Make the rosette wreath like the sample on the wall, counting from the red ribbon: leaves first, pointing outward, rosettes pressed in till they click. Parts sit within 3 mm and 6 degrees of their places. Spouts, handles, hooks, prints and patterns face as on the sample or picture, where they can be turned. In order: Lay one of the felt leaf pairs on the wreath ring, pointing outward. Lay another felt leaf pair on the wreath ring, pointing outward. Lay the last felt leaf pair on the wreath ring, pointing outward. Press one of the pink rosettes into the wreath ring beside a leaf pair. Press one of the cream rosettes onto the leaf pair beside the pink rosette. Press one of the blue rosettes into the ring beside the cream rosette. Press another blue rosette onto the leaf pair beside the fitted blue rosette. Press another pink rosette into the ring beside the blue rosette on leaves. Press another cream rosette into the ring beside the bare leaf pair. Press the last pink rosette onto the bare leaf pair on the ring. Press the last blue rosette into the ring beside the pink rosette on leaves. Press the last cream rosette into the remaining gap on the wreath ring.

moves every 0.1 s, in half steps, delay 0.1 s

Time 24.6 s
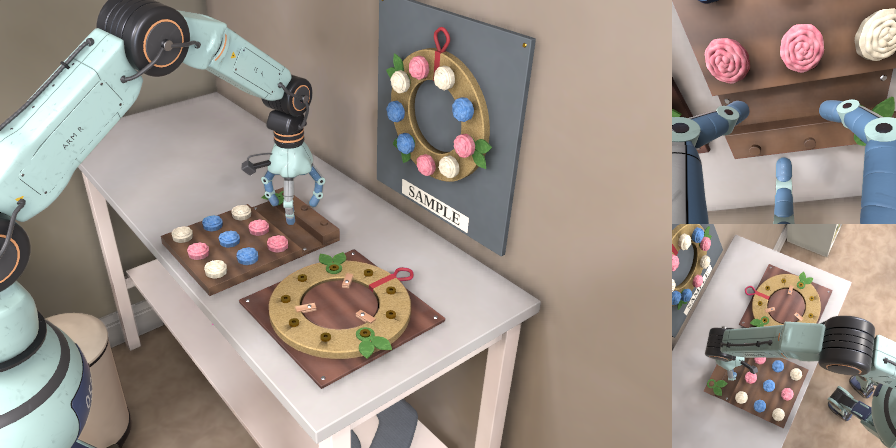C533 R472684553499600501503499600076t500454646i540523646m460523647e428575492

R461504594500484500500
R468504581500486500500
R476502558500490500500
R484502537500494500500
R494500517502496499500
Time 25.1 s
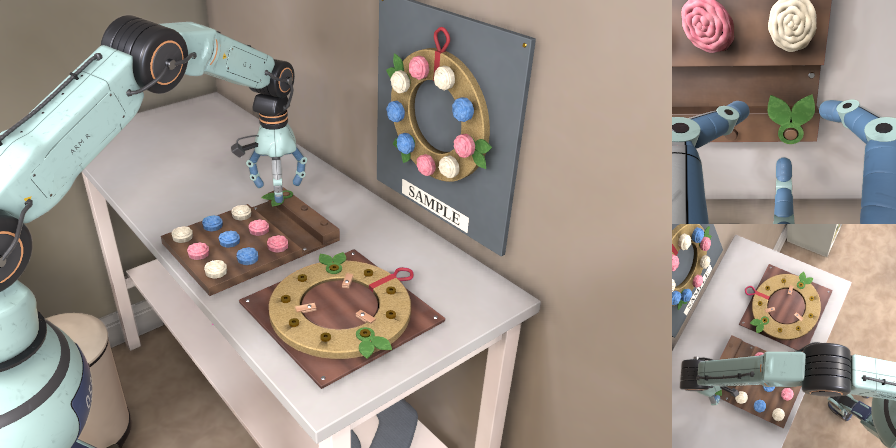C533 R463685574500600500490500600076t500454646i540523646m460523647e424587505

hold
hold
hold
R502506499
R502514499
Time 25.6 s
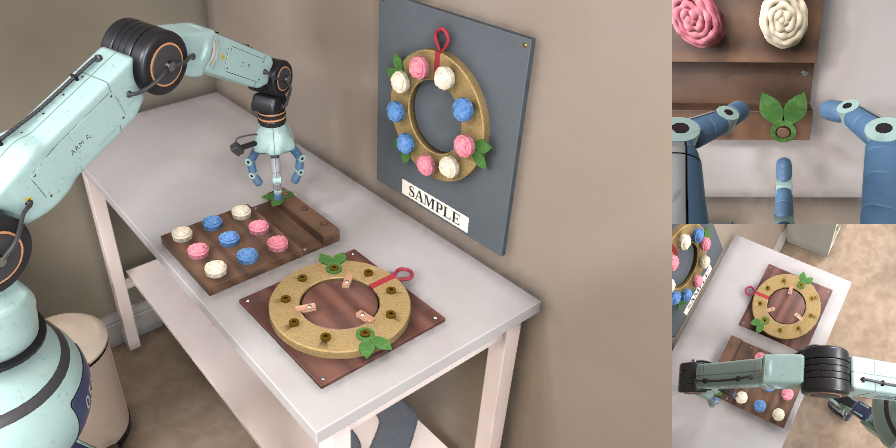C533 R463685575500600501489499599076t500454646i540523646m460523647e423588506

R502524499
R500530500
R499526498
R500518500
R500508500
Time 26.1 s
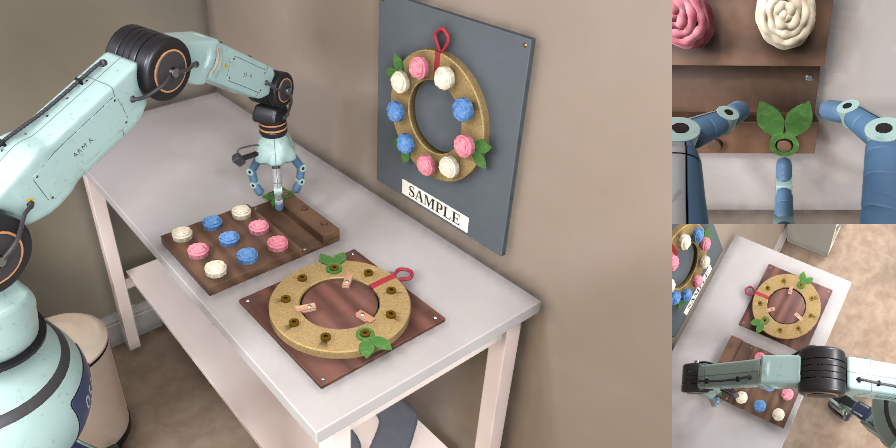C533 R463691575500600501489499599076t500454646i540523646m460523647e424591507

hold
hold
Rt500508500i492496500m502499500
hold
hold
hold
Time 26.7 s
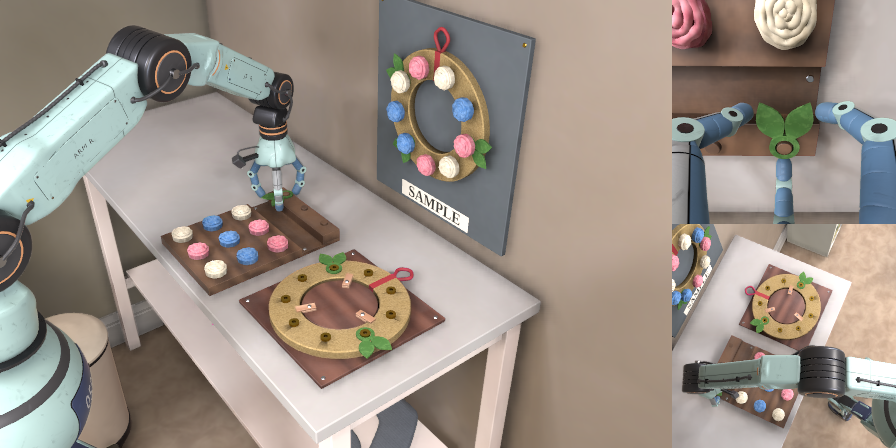C533 R463692575500600501489499599067t500460647i535520647m461522647e424591507

Ri499499500
hold
hold
hold
hold
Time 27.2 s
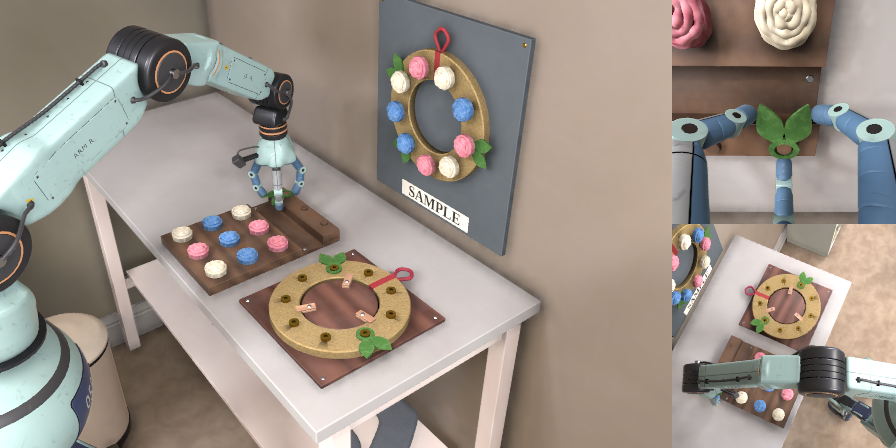C533 R463692575500600501489499599064t500462646i533519647m462522647e424591507

R500492500
R500482500
R499470498500502500500
R500464493
R502470476499506498500
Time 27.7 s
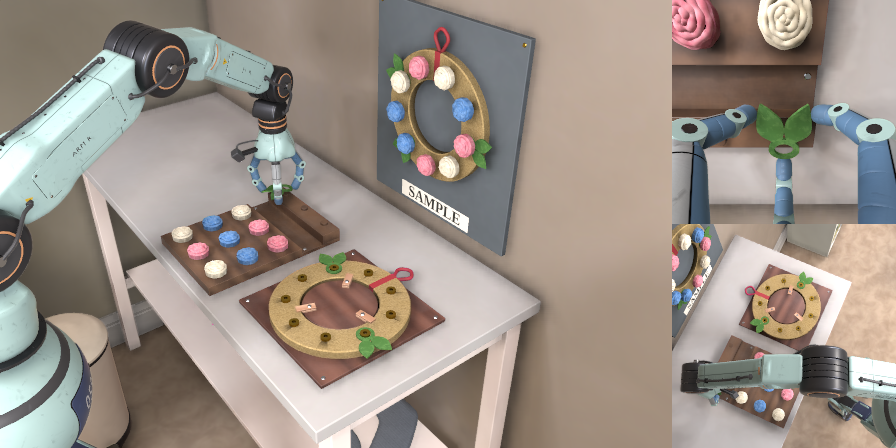C533 R463687575500600501490499599064t500462646i533519647m462522647e424589506

R502484455499510498500
R504492431499516498500
R506496409499522498500
R505498400501524497500
R505500396501524497500
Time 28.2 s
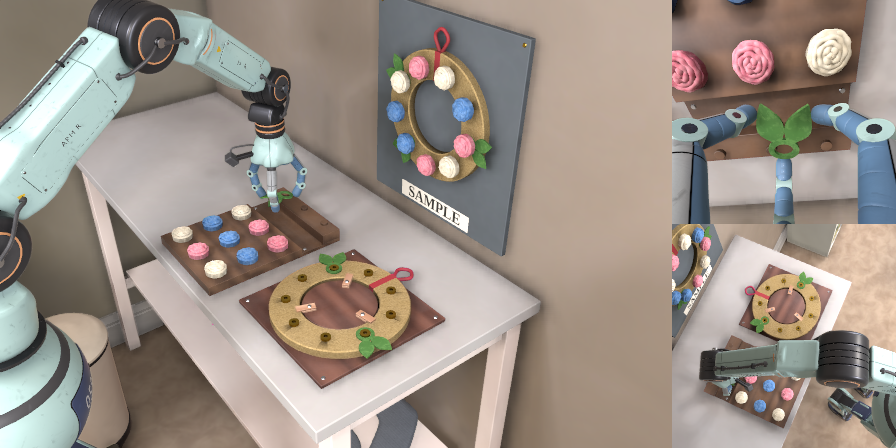C533 R464684554503600501506499600064t500462646i533519647m462522647e424572494

R505500396498522497500
R505500396498524497500
R506498398501524497500
R505498396501524497500
R504500394499524498500
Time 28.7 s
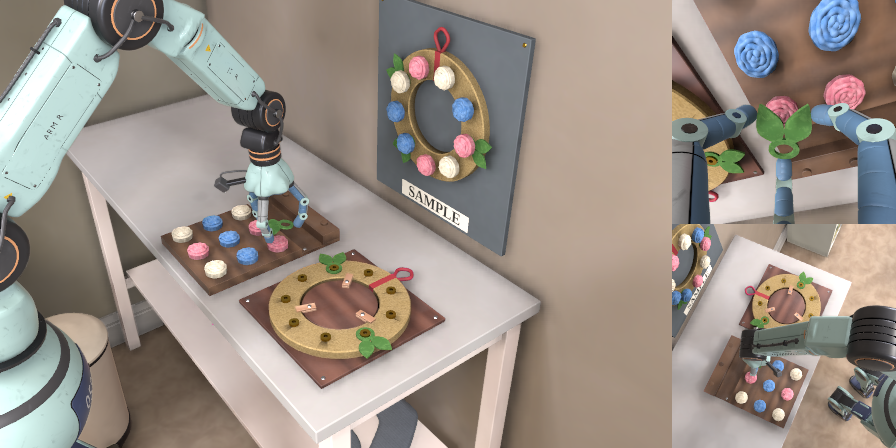C533 R466684525506600501529497596064t500462646i533519647m462522647e423559478

R506500398499524498500
R507504399500524496500
R504510399500524496500
R504518406501522497500
R504524415501518497500
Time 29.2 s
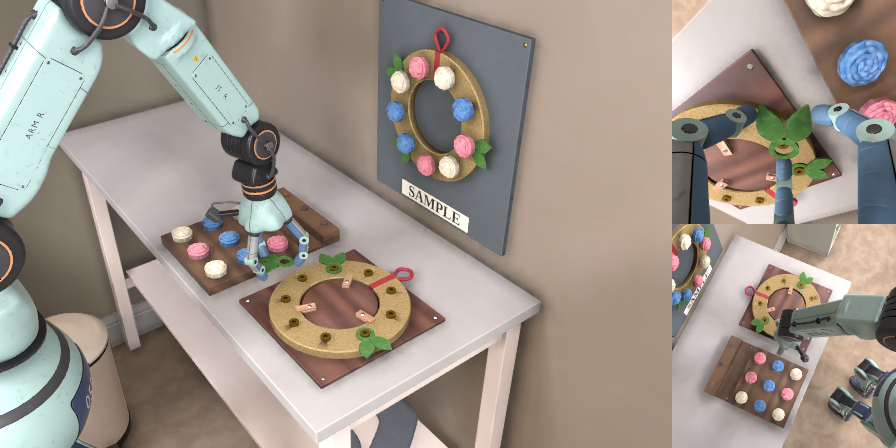C533 R467686498509600500549495587064t500462646i533519647m462522647e423553466

R504520435499514498500
R503512461499510498500
R500506484
hold
R500500500
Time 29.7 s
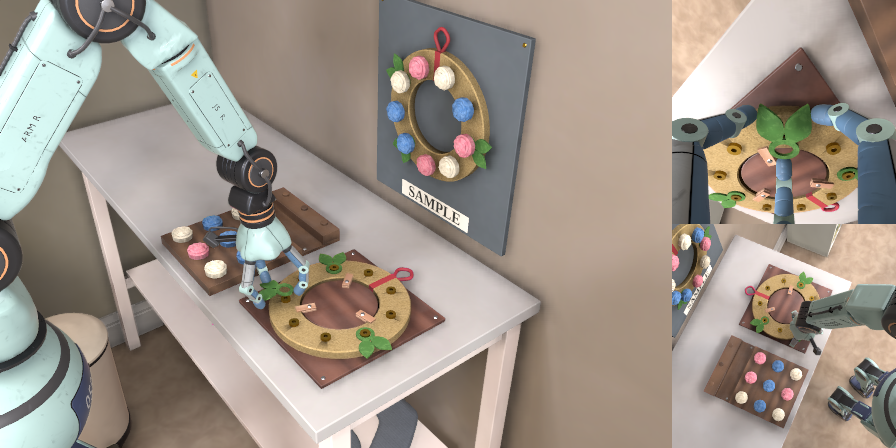C533 R468689487510599500556494583064t500462646i533519647m462522647e424553462

hold
hold
R501504502
R501508502
R500512500
R500514500
